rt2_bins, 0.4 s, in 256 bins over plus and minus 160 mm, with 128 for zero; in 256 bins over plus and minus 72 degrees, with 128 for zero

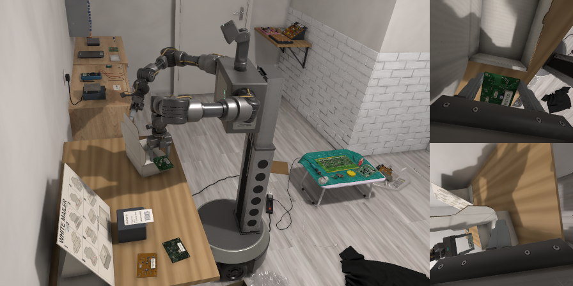R 599 -125 146, 31 71 -63, 16 -69 -70, 0. L 458 196 116, 0 0 -100, -94 -34 0, 74. Base. Camera 532 1668 1139, -19 -82 -53, -98 18 8

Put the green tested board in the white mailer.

0 128 128 128 128 128 128 255 164 45 125 128 128 130 97 128 128 128
